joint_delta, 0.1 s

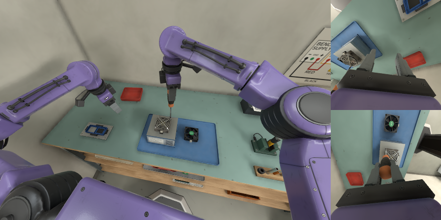R joints 114 -6 84 59 -27 -117 -9, 497 102 295, 1 -1 -100, -92 -40 0, 29. L joints 116 90 76 121 -50 -106 30, 430 366 213, 17 -12 -98, 57 82 0, 56. Torso joints 736. Base. Head 16 50. Camera 124 22 648, 62 18 -77, 28 -96 0

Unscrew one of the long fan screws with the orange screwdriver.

R431508602508436426139490 L501500501499502499500500 T499 B500500500
